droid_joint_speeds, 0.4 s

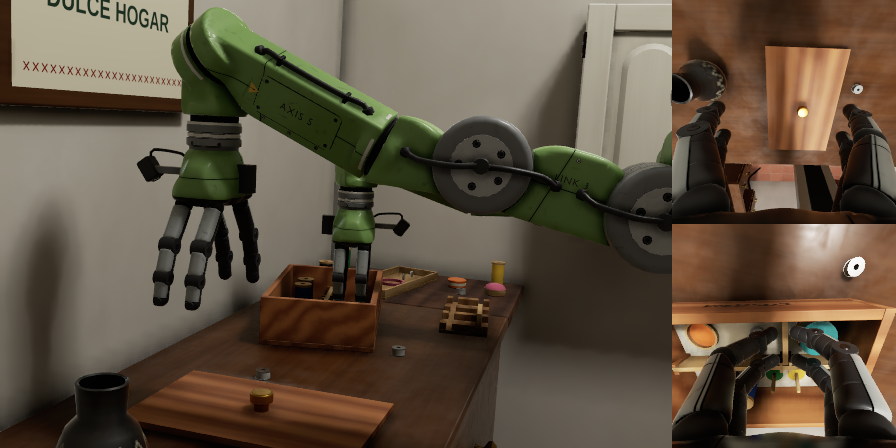R joints 0 15 65 26 129 136 27, 604 -195 65, 0 0 -100, -22 98 0, 12, tips 18 -13 147, 18 14 146, -18 16 146, -18 -14 146. L joints 5 36 56 25 113 156 -162, 638 245 170, 0 0 -100, 0 -100 0, 126, tips 18 74 147, 18 -74 147, -18 -74 147, -18 74 147. Torso joints 837. Base. Camera 249 1006 359, 30 -94 -14, -95 -31 5

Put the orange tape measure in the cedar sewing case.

[0.19, -0.10, 0.50, -0.22, -0.26, 0.35, -0.45, 0.83, 0.000, -0.018, 0.000, 0.000, 0.016, 0.000, 0.000, 0.013, 0.002, 0.000, -0.017, 0.000, 0.00, 0.00, 0.00, 0.00, 0.00, 0.00, 0.00, 0.00, 0.000, 0.000, 0.000, 0.000, 0.000, 0.000, 0.000, 0.000, 0.000, 0.000, 0.000, 0.000, 0.000, 0.000, 0.000, 0.000]
